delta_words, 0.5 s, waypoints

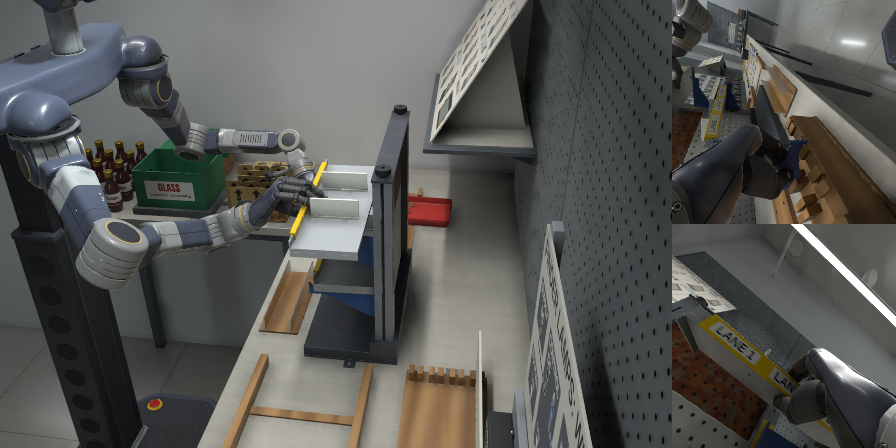R -53 609 1151, 97 20 -16, 20 -98 3, 2, tips 15 37 124, 20 55 125, 5 54 125, -12 52 121, -27 57 108. L -64 877 1544, 56 82 -10, 19 -1 98, 0, tips 15 -40 123, 23 -52 125, 6 -52 125, -10 -40 60, -21 -40 54. Base. Camera 912, -2 50 87, 100 4 0

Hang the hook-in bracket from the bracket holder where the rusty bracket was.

R up 1 tipaway 0 close 2t503545472i500477488m500490495r501496498l501498500 L right 1 up 55 tipaway 0t507459472i494523487m498522485r499498496l500498496 B500500500
